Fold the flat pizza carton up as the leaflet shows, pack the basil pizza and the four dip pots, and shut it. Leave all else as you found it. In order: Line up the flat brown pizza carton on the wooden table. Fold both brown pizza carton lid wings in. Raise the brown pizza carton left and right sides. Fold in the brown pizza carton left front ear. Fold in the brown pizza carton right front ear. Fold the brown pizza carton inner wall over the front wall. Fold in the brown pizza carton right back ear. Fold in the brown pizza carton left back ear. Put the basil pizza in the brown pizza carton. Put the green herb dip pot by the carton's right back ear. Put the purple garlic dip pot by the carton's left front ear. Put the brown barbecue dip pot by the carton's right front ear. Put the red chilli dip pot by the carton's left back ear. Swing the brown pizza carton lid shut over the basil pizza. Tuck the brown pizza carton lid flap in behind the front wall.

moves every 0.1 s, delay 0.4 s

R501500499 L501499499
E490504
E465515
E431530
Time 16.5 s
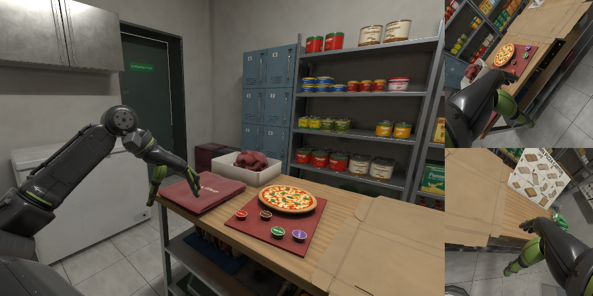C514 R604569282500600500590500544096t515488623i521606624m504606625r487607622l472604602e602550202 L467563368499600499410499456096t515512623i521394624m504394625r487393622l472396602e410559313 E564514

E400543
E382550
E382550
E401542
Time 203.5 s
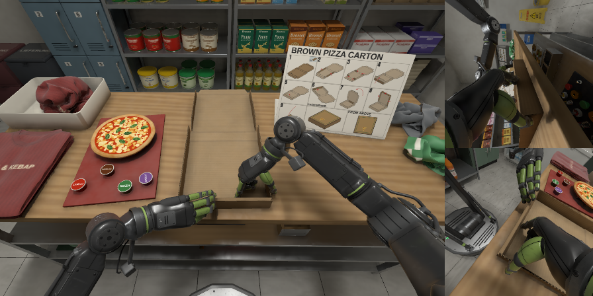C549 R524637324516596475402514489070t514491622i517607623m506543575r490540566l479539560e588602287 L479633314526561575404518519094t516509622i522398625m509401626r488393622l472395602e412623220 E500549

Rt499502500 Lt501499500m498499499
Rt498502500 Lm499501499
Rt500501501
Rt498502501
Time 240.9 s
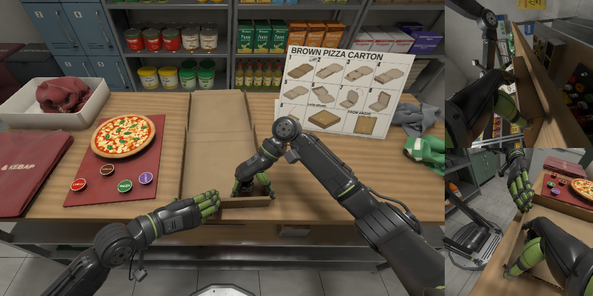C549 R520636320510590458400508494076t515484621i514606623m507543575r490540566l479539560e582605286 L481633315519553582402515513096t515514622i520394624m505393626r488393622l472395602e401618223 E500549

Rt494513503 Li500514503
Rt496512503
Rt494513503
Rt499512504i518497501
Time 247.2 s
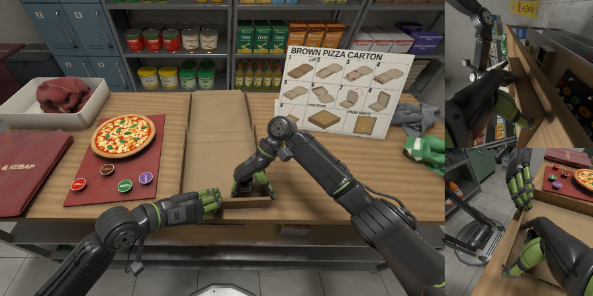C549 R520637321515588455401515496074t518484621i516602625m507543575r490540566l479539560e581605288 L482633315515567572401509512096t518515621i523395624m500393625r488393622l472395602e404621231 E500549

Lt492492501m507501501
Lt491492501i494514503
Ri507489503
Rt494511503 Lt491492501m508502501
Ri506489503 Lt491492501
Lt490492501i493514503m509502501
R496505494t494513503
Ri506490502 Lm510503500
Ri506490502 Lt490492501
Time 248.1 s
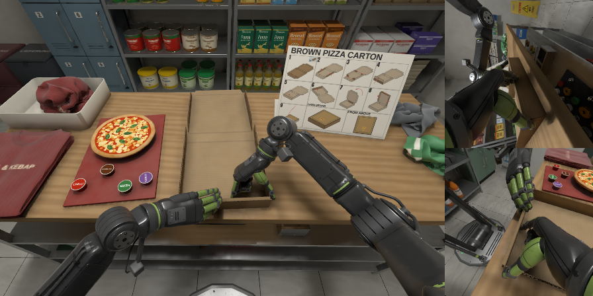C549 R520637321515588455401515496075t518482621i516601625m507543575r490540566l479539560e581605288 L482634315515567572401509511096t517515621i523395624m501393625r488393622l472395602e404621231 E500549

Rt494513503 Li492514502m511503500
Li492514503
Ri506489503 Lm512503501
Li491514503
L501506506500498504500m513503501
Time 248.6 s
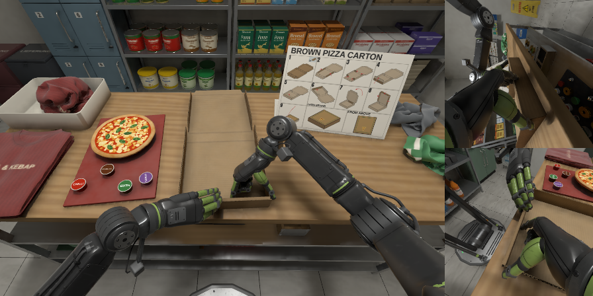C549 R520637321516588455401516495075t518483621i516602624m507543575r490540566l479539560e580605289 L481634315514567572401509511096t514515621i523395624m501393625r488393622l472395602e404621231 E500549

Lt494492501
Rt494512503 Lt495492501i490514502
Lm514503500
Lt496492501
Rt494512502 Li489514502m515504500
Lt496493501
Lt497493501m516504500
Rt495512503 L500507506i488515502
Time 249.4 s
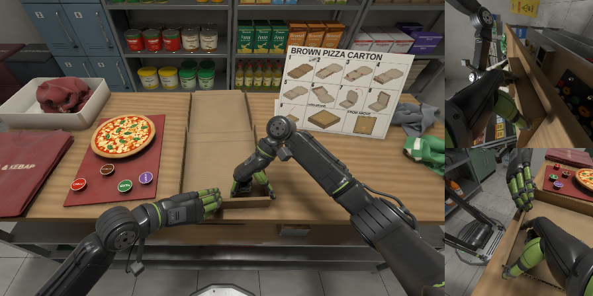C549 R520637321516588455401516495076t518482621i516602625m507543575r490540566l479539560e580604289 L482633315514567573401509511096t513514621i523395624m502393625r488393622l472395602e405621231 E500549

Lm517504500
Li487515502
Rt495512503 Lt497493501
Lt498493501m518504500
Li486515502
Lm519505500
hold
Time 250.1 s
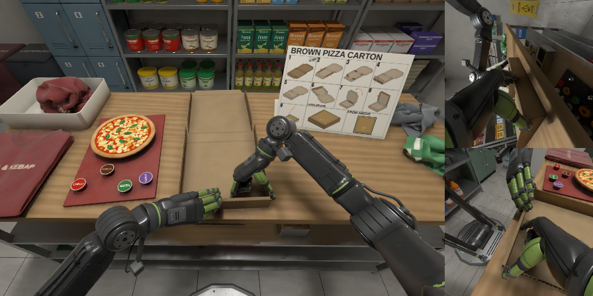C549 R520637321516588455401516495075t518483621i515602625m507543575r490540566l479539560e580604289 L481633315514567573401508512096t514514621i523395624m502394625r488393622l472395602e404621231 E500549

Ri506489503 Lt499493502i485515502
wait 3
L500507506t499492502i484514501
Rt494512503
hold
Li483515501
Lt500493501
Rt494512502
hold
hold
Rt495511502 Lm519504500
hold
hold
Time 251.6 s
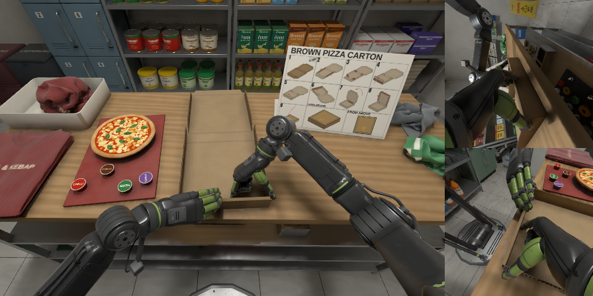C549 R520637321516588455401516495074t518484621i515602625m507543575r490540566l479539560e580604289 L481633315514567573401508512096t515514621i523395624m502394625r488393622l472395602e404621232 E500549

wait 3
Lt500493502
hold
hold
Lt500492502i483516502
hold
Rt495511503 Li483515501
hold
hold
Lm519504499
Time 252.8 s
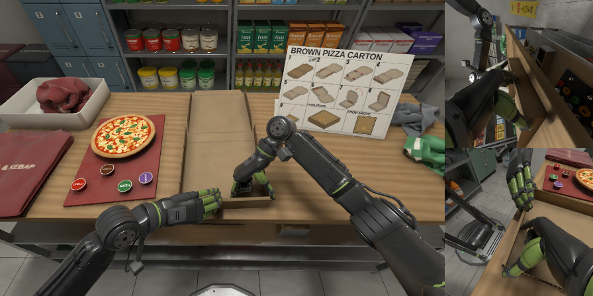C549 R520637321516588455401515495073t518484621i515602625m507543575r490540566l479539560e580605289 L481633315514567573401508512096t515515621i523395625m502394625r488393622l472395602e404621232 E500549

hold
hold
Rt494514503
hold
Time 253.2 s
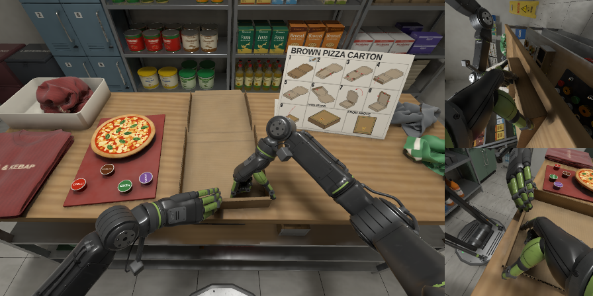C549 R520637321516588455401516495075t518482621i515602625m507543575r490540566l479539560e580604289 L482633315514567573401508512096t515515621i523395624m502394625r488393622l472395602e404621232 E500549

hold
Ri506489503 Lt500493501
Rt494512503
Lm519503499
Rt497503501i503495502
Rt498488494i500501500 Lm519503500
Rt497488494i500501500
Rt497489493
Rt499494496
Rt501495496
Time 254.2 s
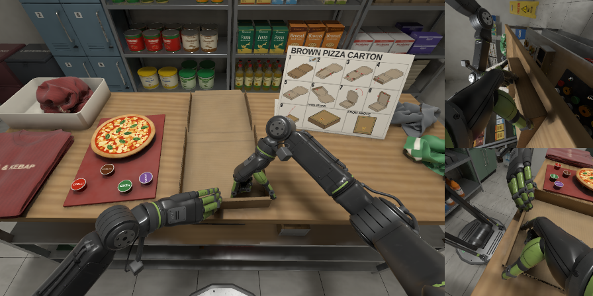C549 R520637321517588455401516494079t518479620i514601625m507543575r490540566l479539560e580604289 L482633315514567573401508512096t515514621i523395624m502394625r488393622l472395602e404621232 E500549

Rt501499499
Lm519504500
hold
Lm519505500
hold
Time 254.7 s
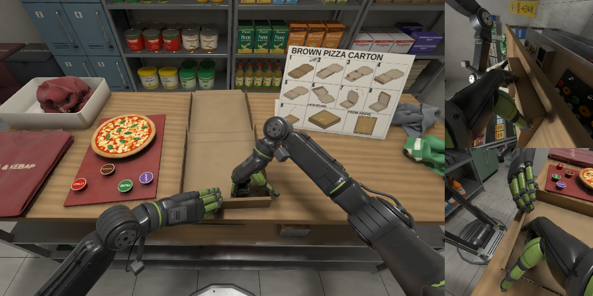C549 R519638320518587455402517493091t518466612i511600625m507543575r490540566l479539560e579604289 L482633315514567573401508512096t515514621i523394624m502393625r488393622l472395602e405621232 E500549

hold
Lt499506498i493505501m507501500
Lt498513495i500499500m500500501
Li500499500m500499500
Lt498509496i499500500m501500500
Lt499504498i499504501
Lm502500500
hold
Li498505502m501499500
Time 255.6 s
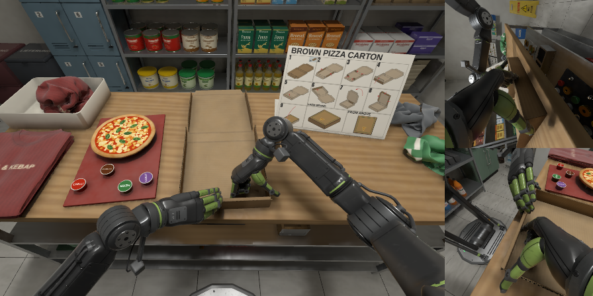C549 R519638320518587455402516492091t518466612i512601625m507543575r490540566l479539560e579604289 L482634316513567573401508511096t513526617i525391623m500393625r487393622l472395602e405621231 E500549

Li497506502
Lm501498500
hold
Lm502498500
Li498507502
R500501497 L499502501501498502500
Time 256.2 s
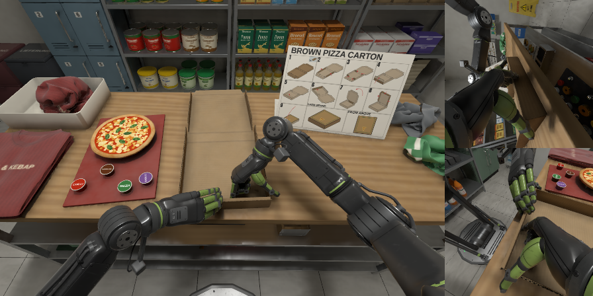C549 R519638320518587455402516492091t518466612i512601625m507543575r490540566l479539560e579604289 L482634316513567573401507511096t512527616i525391623m500392625r487393622l472395602e405621231 E500549

R500500499 L499500499503498503500
R500499500 L499498498503498503500e507503492
R500498500t499500500 L499497497503498502500t500501499i497506502
R500498501i502501500 L499496496503499501500m501497499
R500497501t500499499i502501500 L499495496503499501500i497504501m501497499
Li497503501
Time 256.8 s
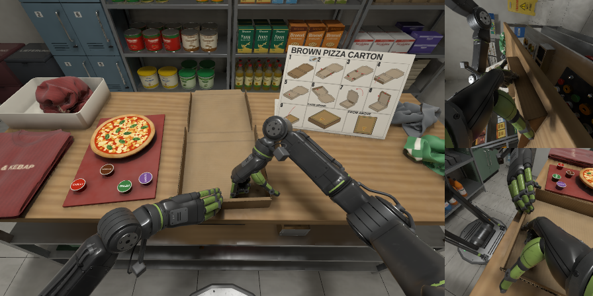C549 R519638320519587454402517492091t518466612i513601625m507543575r490540566l479539560e578604289 L482633315511566575401506510096t512527616i525393623m500393625r487393622l472395602e406622229 E500549

R501499499 L500498499501500500500i497502501m501499500
L500499499501500500500i497501500m501500500
Li497501500m501501500
hold
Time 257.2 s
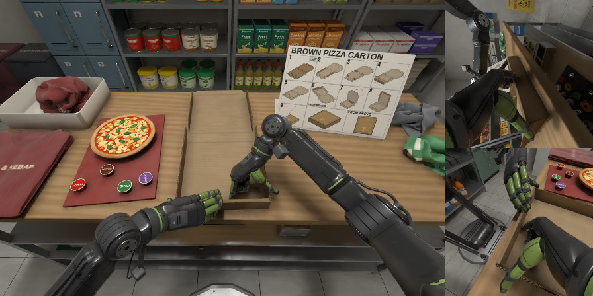C549 R519637321519587454402517491093t518465611i514603624m507543575r490540566l479539560e578604290 L482632314510563577401504509096t512528615i525395624m500391625r487393622l472395602e407622227 E500549

hold
L501503500504500500500
L500506499507500500500i497501500
R500499498 L500507499507499500500
R500499496 L500506499506499501500m502501501
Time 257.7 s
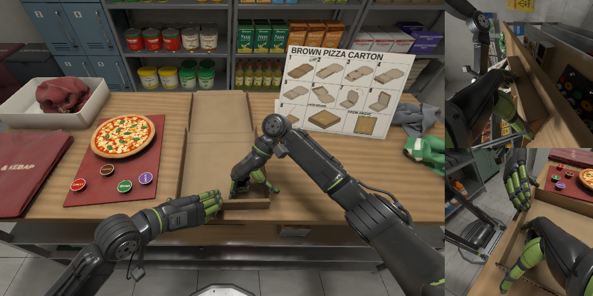C549 R519637321519587454402516491094t518465611i514604624m507543575r490540566l479539560e578604290 L482632314510563577401504510096t512528615i525394624m501392625r487393622l472395602e407622226 E500549

R500499494 L500505501i498502501m502502501
R501499493 L500505502
R501498492e506500498 L500505503
R501498492 L500504503i499503501
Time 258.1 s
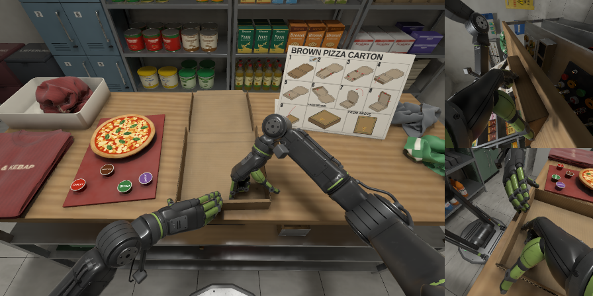C549 R519637321519587454402517491093t518465611i513603624m507543575r490540566l479539560e578604290 L482633314511556582401504510096t512528615i524393623m499392625r487393622l472395602e406621222 E500549

R500500493 L500505503500499502500
R500501494 L500506504
R500503496 L499507504
R500505497 L499508503
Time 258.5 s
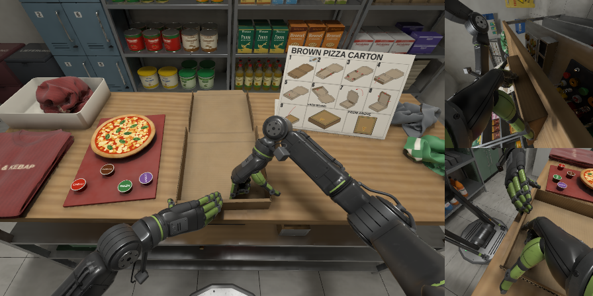C549 R519637319519587455402517492093t518465611i511604624m507543575r490540566l479539560e580604289 L482633314512554583401505511096t512528615i524392623m499392625r487393622l472395602e405620223 E500549

L500508503i498505502
hold
L499507503m504501501
hold
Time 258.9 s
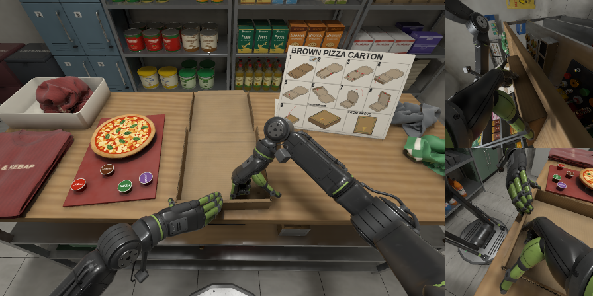C549 R519637319518587455402517493093t518465611i510603624m507543575r490540566l479539560e581604289 L482634314513553584401505512096t512528615i524391623m498392625r487393622l472395602e404620223 E500549

hold
R500502498 L500507502i498506502
R500502499 L500508502
R500502499 L499509501
R500502500 L499509501m505501500
R500502500 L499509501
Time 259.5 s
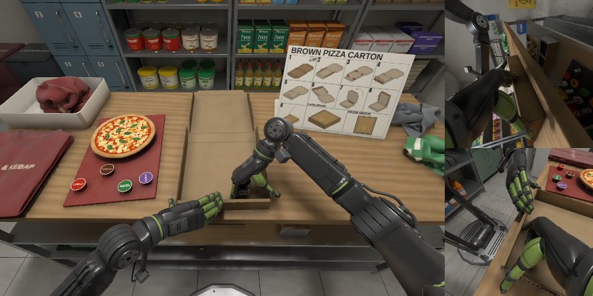C549 R519637319518587455402516493093t518465611i511603624m507543575r490540566l479539560e580604289 L482634314513553584401506511096t512528615i524391623m498391625r486393622l472395602e404620223 E500549

R500501500 L499509500
R500501500
Rt499500499
L499509501
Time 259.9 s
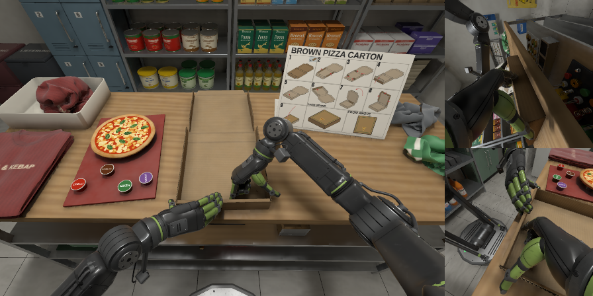C549 R519638320518587454402516492094t518465611i513603624m507543575r490540566l479539560e580604289 L482634314513553584401506511096t512528615i523391623m497391625r486393622l472395602e404620223 E500549

Li499506502
hold
L499508501
L499507501
L499506500
L499505500i499507502
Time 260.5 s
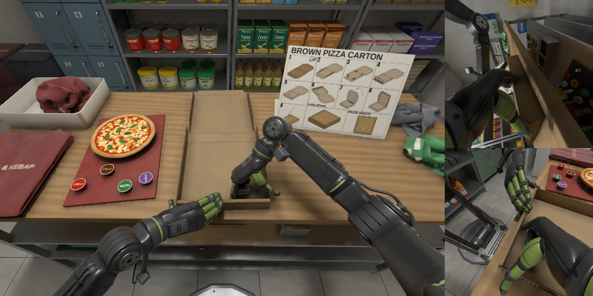C549 R519638320519587454402517492095t519464609i513604624m507543575r490540566l479539560e579604290 L482635314512553584401507511096t512528615i523391623m497391625r486393622l472395602e404620222 E500549

R500500499 L499504500
L499503500
L499503500m505501501
L499502500
hold
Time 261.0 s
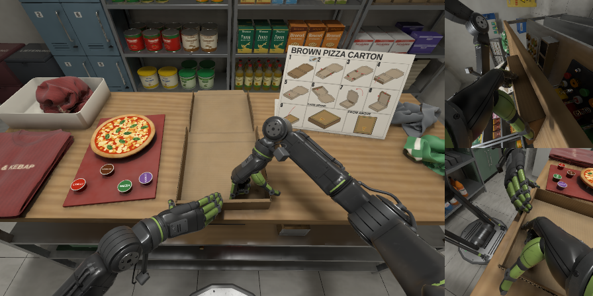C549 R519638320519587454402517491095t519464609i514604624m507543575r490540566l479539560e579604289 L482634314512553584401506510096t512528615i523392623m497391625r486393622l472395602e405620222 E500549

hold
hold
L500505500499500504500
L500507500499500507500
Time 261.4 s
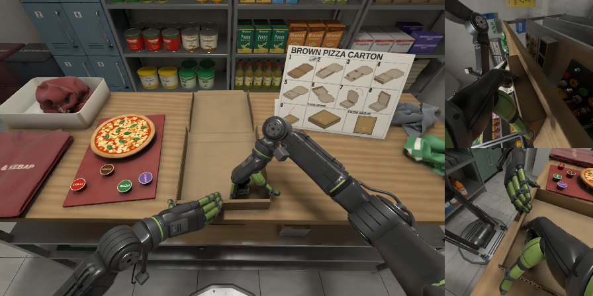C549 R519638320519587454402517491095t519464609i514604624m507543575r490540566l479539560e579604289 L482634314511554584401505510096t512528615i524392623m498392625r486393622l472395602e405620222 E500549

L500510499499499508500
R500500498 L500512499499499509500e513507498
L500514500498500510500e513507499
Rt499500499 L500516500498500510500i500502501e512506501
Rt500498498 Lm507501500e509505501
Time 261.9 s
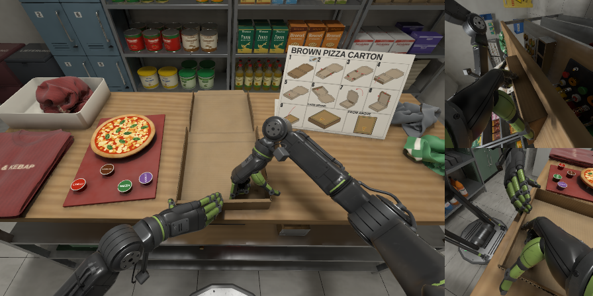C549 R519638320519587454402517491094t519464609i513603624m507543575r490540566l479539560e579604290 L482634314509553584401501510096t512528615i523392623m496392625r486394622l472395602e407621223 E500549

L499515499497499508500
Rt501500500
Rt500500499
hold
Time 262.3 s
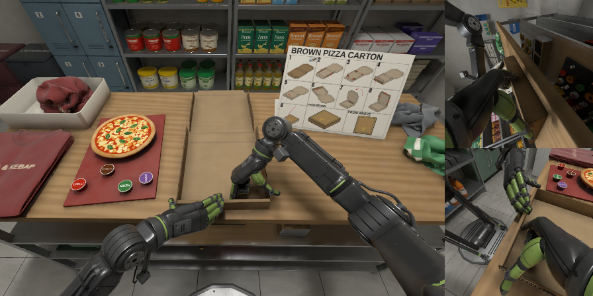C549 R519638320519587455402517492095t518463608i513603624m507543575r490540566l479539560e580604290 L482634314507553585401497510096t512528615i523391623m493393625r484394622l472395602e409622222 E500549

L499511499498500506500
R500499500t501500500 L499507498498500505500
R500499501t503500500 L499504498498500504500
Rt504499500 L499501497498501503500
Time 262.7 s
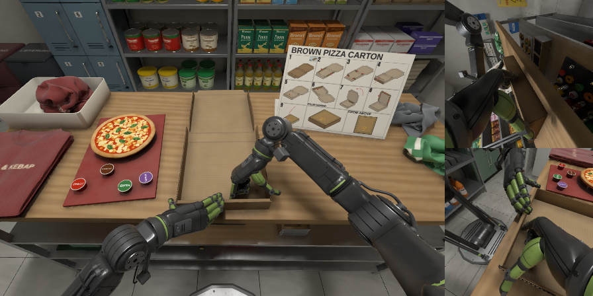C549 R519638320519587454402517492096t519462607i513603624m507543575r490540566l479539560e580604290 L482634314506553584401497510096t512528615i523390623m493393624r483394622l471395602e410622222 E500549

R500499500 L499498497499501502500
R500498500 L499495497499500501500
R500498501 L500493497499500500500
L500492498500500499500
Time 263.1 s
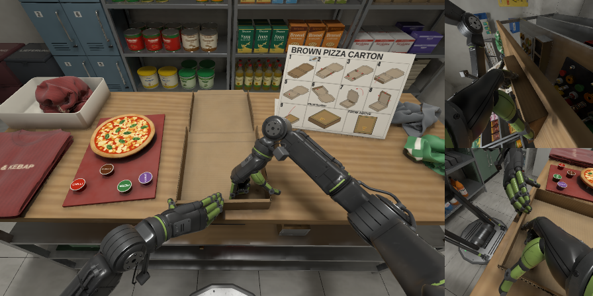C549 R519637320519587454402517491096t521462606i514603624m507543575r490540566l479539560e579603289 L482633313507554584400498510096t512528615i525391623m496392624r485394622l472395602e409622222 E500549

L500493499m501500501
R501500499 Lm501500501
hold
hold
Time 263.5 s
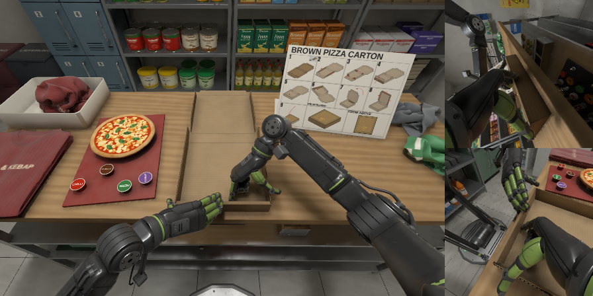C549 R518637320519587454402516491096t523461606i514604624m507543575r490540566l479539560e579603290 L482631313508555583401499510096t512528615i525392623m501393625r487394622l472395602e408622222 E500549

R500497498 L500504500504500500500
R500495497 L500508499507500501500
R500494494 L500507499506500502500
R500495491 L500505501i500502501
